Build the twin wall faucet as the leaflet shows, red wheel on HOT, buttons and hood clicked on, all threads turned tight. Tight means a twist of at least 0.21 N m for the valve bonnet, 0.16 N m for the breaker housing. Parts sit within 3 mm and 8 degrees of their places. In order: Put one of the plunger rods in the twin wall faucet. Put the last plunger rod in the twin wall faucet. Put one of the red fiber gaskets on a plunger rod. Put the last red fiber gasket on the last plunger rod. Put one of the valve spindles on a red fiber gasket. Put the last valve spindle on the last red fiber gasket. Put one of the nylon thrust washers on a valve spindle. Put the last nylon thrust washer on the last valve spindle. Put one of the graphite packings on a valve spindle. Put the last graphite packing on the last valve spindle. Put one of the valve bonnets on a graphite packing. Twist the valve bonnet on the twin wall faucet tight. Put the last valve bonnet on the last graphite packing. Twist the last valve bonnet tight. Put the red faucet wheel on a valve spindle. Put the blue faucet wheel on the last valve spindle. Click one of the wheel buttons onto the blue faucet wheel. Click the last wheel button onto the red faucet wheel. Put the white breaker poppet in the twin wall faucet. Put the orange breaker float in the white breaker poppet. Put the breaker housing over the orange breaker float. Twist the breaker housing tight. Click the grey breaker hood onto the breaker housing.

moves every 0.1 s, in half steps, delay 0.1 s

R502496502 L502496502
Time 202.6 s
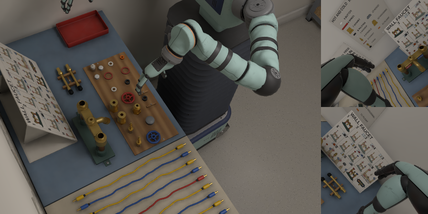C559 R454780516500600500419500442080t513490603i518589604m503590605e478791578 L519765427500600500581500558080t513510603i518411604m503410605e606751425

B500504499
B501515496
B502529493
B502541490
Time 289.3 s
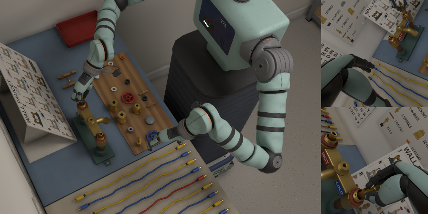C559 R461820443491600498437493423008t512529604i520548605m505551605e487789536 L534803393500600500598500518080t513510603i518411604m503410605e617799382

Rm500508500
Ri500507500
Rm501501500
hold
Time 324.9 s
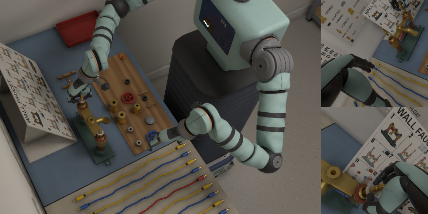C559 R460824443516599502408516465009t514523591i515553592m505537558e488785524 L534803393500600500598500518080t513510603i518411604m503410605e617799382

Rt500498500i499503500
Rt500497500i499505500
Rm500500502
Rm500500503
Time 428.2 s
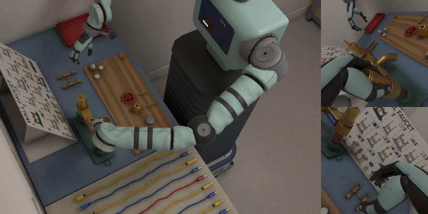C559 R457828494500600499424499435045t512510604i521568605m505568605e485756578 L479827411499600500545501411023t523477604i520442605m504442605e560777394

Lt496493499i500504499m501504499
Lt501500500i501500500m500499500
Lt500501500i501500500
Lt499501500i500499500m500498500
Lt499502500i500498500m500498500
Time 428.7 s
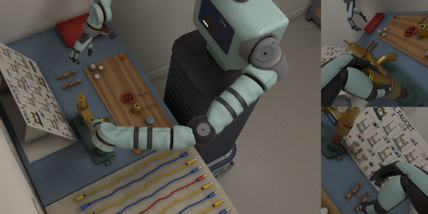C559 R456828494500600499424500435045t512510604i521568605m505568605e485756578 L479827411500600500545500411026t525479604i522440606m504441605e560777394

Lt497507500i500495500m500494500
Lt492511500i499491500m501490500
Lt491508500i499494500
Lt492504500i499498500m501497500
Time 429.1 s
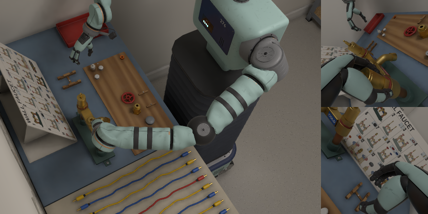C559 R457828494500600499424500435045t512510604i521568605m505568605e485756578 L479827411500600500545500411041t520487604i521433606m504433605e560777394

Lm501501500
L504486501
L504474499t499500500
L502454498t499500500
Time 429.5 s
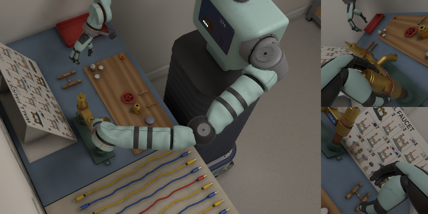C559 R457828494500600499424500435045t512510604i521568605m505568605e485756578 L479826411500600500544500410044t514489604i521432606m505432605e560777394

L504434503t499502500i499497500m500497500
L507420507500498500500t499508500i499492500m500492500
L509422518500492500500t499512500i500487500m500487500
L517456543500480500500m500490500
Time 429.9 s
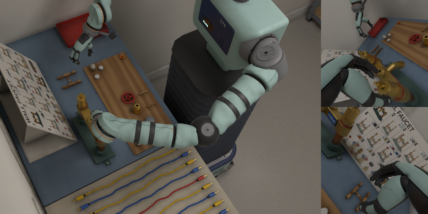C559 R457828494500600499424500435045t512510604i521568605m505568605e485756578 L480811412499600500546500411054t513494604i520427606m505427605e561771390

L528494567502472500500t500506500
L530518568502468500500
L525530559502464500500e522512487
L523540556502464500500
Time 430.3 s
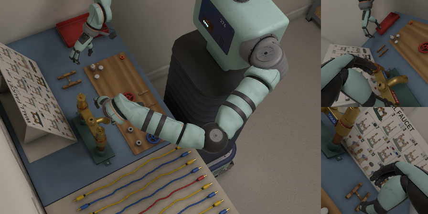C559 R457828494500600499424499435045t512510604i521568605m505568605e485756578 L485811425500600499564500424070t512502604i520419606m505420605e567771385

L523546558502466500500
L525550561500466500500
L525548561500466500500
L525548561502466500500
